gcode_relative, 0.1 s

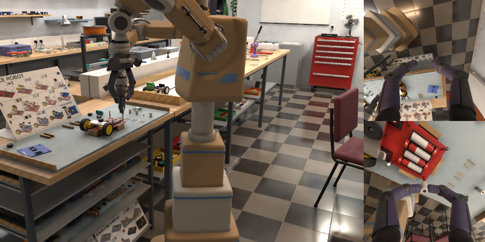R 372 -225 85, 0 -2 -100, -3 -100 2, 8, tips 0 -13 129, 0 12 130. L 308 308 301, 0 -1 -100, 63 78 0, 31, tips 0 24 146, 0 -23 147. Base. Camera 181 1412 588, -6 -95 -32, -100 6 2

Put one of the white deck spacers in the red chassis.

T1 G91 G1 X-0.3 Y0.0 Z-3.2 A0.0 B0.0 C0.0 S0.0
T2 G91 G1 X0.0 Y0.0 Z0.0 A0.0 B0.0 C0.0 S30.9
